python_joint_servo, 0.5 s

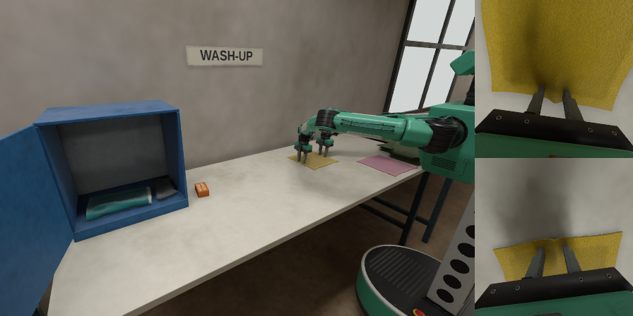R joints 78 -2 -88 49 -101 84 139, 711 59 16, 1 1 -100, -100 -4 -1, 34. L joints 95 33 -118 72 -78 67 -53, 709 270 16, 0 0 -100, -100 -3 0, 35. Torso joints 588. Base. Camera -249 1349 607, 79 -48 -38, -52 -85 0
right.servo_j([1.364, -0.029, -1.530, 0.862, -1.760, 1.460, 2.431])
right.gripper.move(0.034)
left.servo_j([1.655, 0.577, -2.065, 1.261, -1.356, 1.162, -0.918])
left.gripper.move(0.035)
torso.move(0.588)
base.move(0.000, 0.000, 0.000)

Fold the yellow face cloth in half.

right.servo_j([1.362, -0.033, -1.531, 0.853, -1.760, 1.459, 2.426])
right.gripper.move(0.028)
left.servo_j([1.654, 0.571, -2.070, 1.258, -1.363, 1.164, -0.913])
left.gripper.move(0.029)
